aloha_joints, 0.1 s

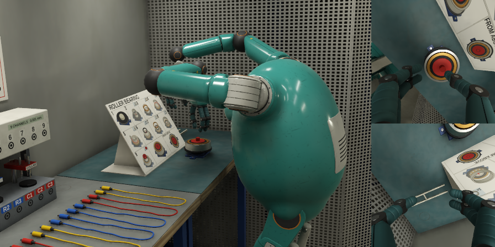R joints 115 61 -105 78 115 -79 -42, 550 -265 172, 0 -1 -100, 26 97 -1, 60, tips 0 -39 138, 12 38 139, -12 38 139. L joints 103 21 -72 95 -87 91 66, 361 -95 130, 1 0 -100, 87 -50 1, 44, tips 0 31 146, 12 -29 147, -12 -30 147. Torso joints 475. Base. Camera -477 1485 577, 48 -84 -24, -87 -49 -3
[1.795, 0.365, -1.259, 1.664, -1.524, 1.584, 1.144, 0.35, 0.000, 0.031, 0.146, 0.012, -0.029, 0.147, -0.012, -0.030, 0.147, 2.005, 1.073, -1.841, 1.361, 2.012, -1.371, -0.730, 0.48, 0.000, -0.039, 0.138, 0.012, 0.038, 0.139, -0.012, 0.038, 0.139, 0.475, 0.000, 0.000, 0.000]

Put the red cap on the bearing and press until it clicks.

[1.809, 0.468, -1.210, 1.828, -1.462, 1.622, 1.218, 0.36, 0.000, 0.032, 0.146, 0.012, -0.030, 0.147, -0.012, -0.031, 0.147, 2.005, 1.073, -1.841, 1.361, 2.012, -1.371, -0.730, 0.48, 0.000, -0.039, 0.138, 0.012, 0.038, 0.139, -0.012, 0.038, 0.139, 0.475, 0.000, 0.000, 0.000]
